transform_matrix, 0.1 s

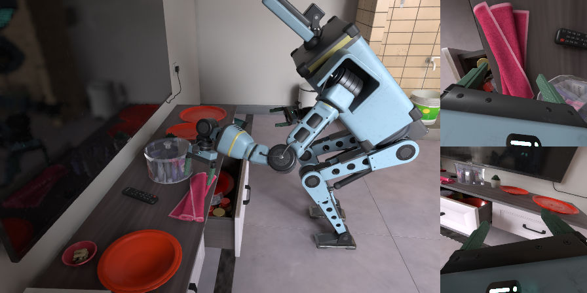R 320 -367 495, 96 27 -7, 27 -88 40, 110. L 644 333 514, 20 25 -95, 90 -44 8, 104. Base. Camera 404 1343 1182, 13 -88 -46, -99 -13 -3
right matrix: -0.045 0.271 0.962 0.320 0.399 -0.878 0.266 -0.367 0.916 0.396 -0.069 0.495; gripper: 0.110
left matrix: 0.395 0.896 0.202 0.644 0.865 -0.437 0.248 0.333 0.310 0.077 -0.947 0.514; gripper: 0.104
base: 0.000 0.000 0.000

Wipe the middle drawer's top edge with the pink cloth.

right matrix: -0.045 0.271 0.962 0.320 0.399 -0.877 0.266 -0.367 0.916 0.396 -0.069 0.495
left matrix: 0.396 0.896 0.203 0.646 0.864 -0.438 0.247 0.332 0.310 0.077 -0.947 0.485; gripper: 0.105
